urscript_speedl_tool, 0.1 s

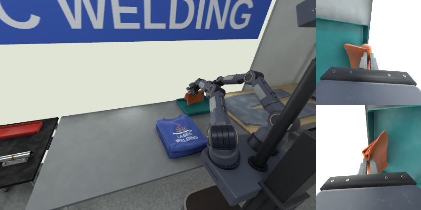R 468 654 1309, -48 71 51, 24 67 -70, 7. L 327 655 1264, -21 74 63, -24 -67 71, 7. Base. Camera 1614, 2 54 84, 100 -3 0

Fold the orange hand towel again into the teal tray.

speedl(in_tool([-0.007, 0.001, 0.008, 0.00, 0.00, 0.00]), a=5) # right
rq_move(245) # right
speedl(in_tool([0.000, 0.000, 0.000, 0.00, 0.00, 0.00]), a=5) # left
rq_move(243) # left
set_base([0.000, 0.000, 0.00])
